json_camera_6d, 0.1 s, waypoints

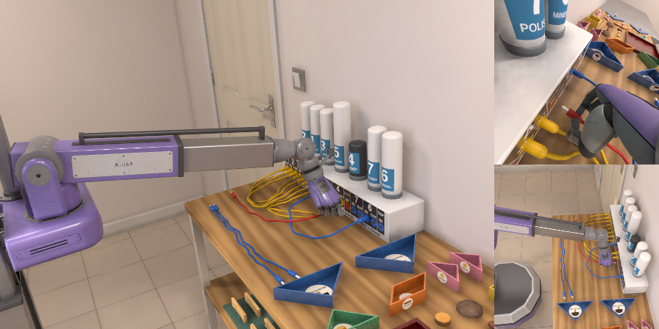R 268 152 1496, 21 71 67, 42 55 -72, 0, tips 20 37 104, 19 59 104, 7 32 69, -8 29 63, -17 31 56. Base. Camera 767, -11 -92 -38
{"arm": {"position": [0.268, 0.152, 1.496], "rotation": [0.883, -0.433, 0.180, 0.417, 0.551, -0.723], "gripper": 0.000, "thumb": [0.020, 0.037, 0.104], "index": [0.019, 0.059, 0.104], "middle": [0.007, 0.032, 0.069], "ring": [-0.008, 0.029, 0.063], "little": [-0.017, 0.031, 0.056]}, "base": [0.000, 0.000, 0.000]}

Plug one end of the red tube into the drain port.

{"arm": {"position": [0.282, 0.148, 1.501], "rotation": [0.913, -0.353, 0.204, 0.380, 0.556, -0.740], "gripper": 0.000, "thumb": [0.020, 0.049, 0.094], "index": [0.021, 0.048, 0.098], "middle": [0.007, 0.032, 0.070], "ring": [-0.008, 0.028, 0.062], "little": [-0.016, 0.031, 0.057]}, "base": [0.000, 0.000, 0.000]}
